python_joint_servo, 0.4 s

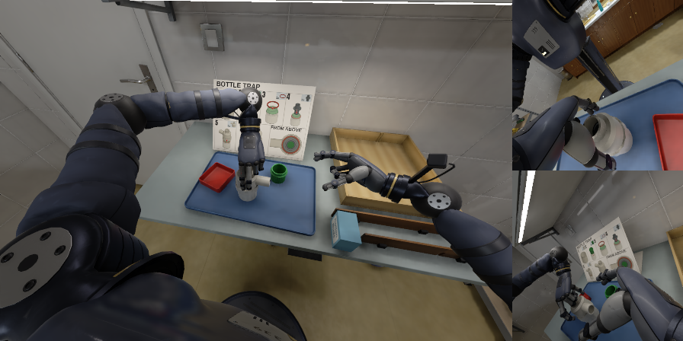R joints 50 43 -55 110 -74 33 -140, 472 21 203, -41 88 -25, 91 43 0, 92, tips 15 -7 125, 24 100 125, 6 100 125, -10 40 66, -21 39 60. L joints 93 51 -96 94 127 -97 -107, 433 235 116, 0 0 -100, 88 48 0, 90, tips 15 5 124, 24 -100 125, 6 -100 125, -10 -40 66, -21 -39 60. Torso joints 623. Camera 121 37 534, 60 31 -74, 46 -89 0
right.servo_j([0.873, 0.743, -0.956, 1.921, -1.284, 0.584, -2.444])
right.gripper.move(0.092)
right.move_thumb(0.015, -0.007, 0.125)
right.move_index(0.024, 0.100, 0.125)
right.move_middle(0.006, 0.100, 0.125)
right.move_ring(-0.010, 0.040, 0.066)
right.move_little(-0.021, 0.039, 0.060)
left.servo_j([1.619, 0.891, -1.676, 1.647, 2.211, -1.702, -1.865])
left.gripper.move(0.090)
left.move_thumb(0.015, 0.005, 0.124)
left.move_index(0.024, -0.100, 0.125)
left.move_middle(0.006, -0.100, 0.125)
left.move_ring(-0.010, -0.040, 0.066)
left.move_little(-0.021, -0.039, 0.060)
torso.move(0.623)

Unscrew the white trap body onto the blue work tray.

right.move_thumb(0.015, -0.006, 0.124)
right.move_middle(0.006, 0.101, 0.126)
right.move_ring(-0.010, 0.041, 0.066)
left.gripper.move(0.062)
left.move_thumb(0.015, -0.011, 0.124)
left.move_index(0.024, -0.085, 0.126)
left.move_middle(0.006, -0.085, 0.125)
left.move_little(-0.021, -0.039, 0.061)
